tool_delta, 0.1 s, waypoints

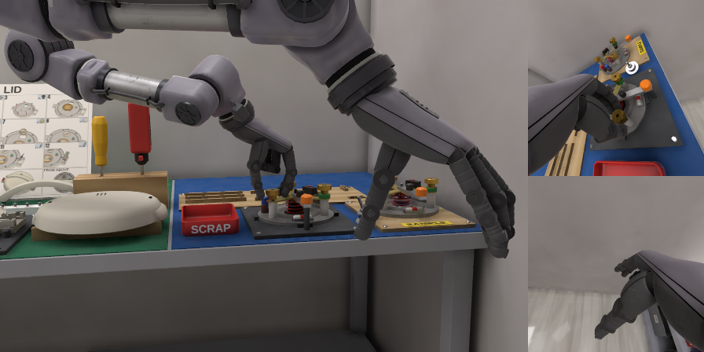R 151 140 492, 0 100 0, 95 0 -30, 96, tips 15 -12 123, 26 105 124, 5 106 125, -16 106 122, -40 102 103. L 12 193 972, -1 100 1, -88 0 -48, 29, tips 15 -25 125, 22 -69 126, 5 -68 125, -11 -41 63, -27 -38 57. Base. Camera 253, 0 17 99, 100 1 0

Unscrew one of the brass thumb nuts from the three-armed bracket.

R500500500500500500500 L500499499501500599499t500500500i500500500m500499500r500500502l500501503 B500500500
